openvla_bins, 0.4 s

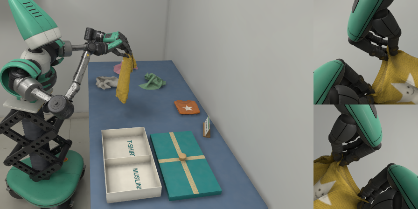R -159 -276 1532, 72 49 49, 43 -87 23, 0, tips 15 38 124, 22 53 126, 4 52 127, -13 47 122, -28 49 110. L -179 -324 1611, 72 48 50, -67 29 68, 0, tips 15 -41 123, 23 -51 126, 3 -49 127, -13 -47 121, -27 -49 109. Base. Camera 990, 7 -85 -52

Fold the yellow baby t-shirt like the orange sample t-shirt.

169 132 147 130 133 120 0 128 128 128 128 128 128 128 128 128 128 128 128 128 128 128 169 132 147 129 133 121 0 128 128 128 128 128 128 128 128 128 128 128 128 128 128 128 128 128 128
